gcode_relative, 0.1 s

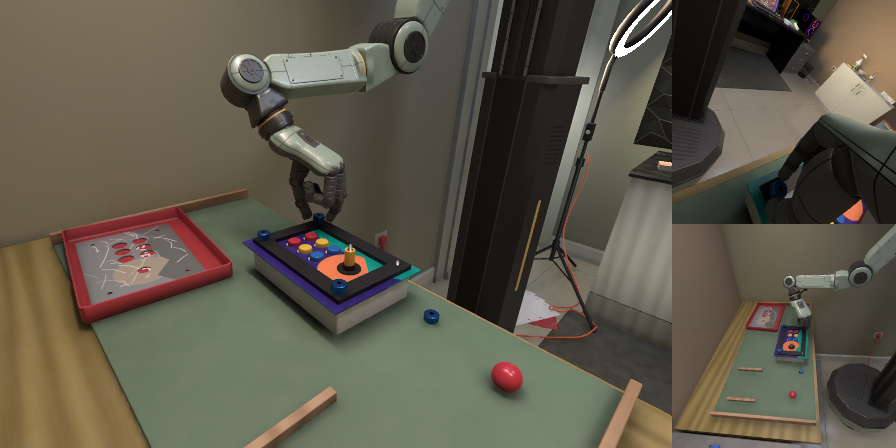R 493 219 894, 0 0 -100, -87 49 0, 13, tips 19 33 149, 20 79 150, 8 52 90, -13 48 79. Base. Camera 647 860 1166, -26 -87 -41, -96 27 3

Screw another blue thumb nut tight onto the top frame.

G91 G1 X0.0 Y0.0 Z0.0 A0.0 B0.0 C0.0 S10.9
M100 (thumb) 0.0 3.4 0.0
M100 (index) 0.2 -1.6 0.1
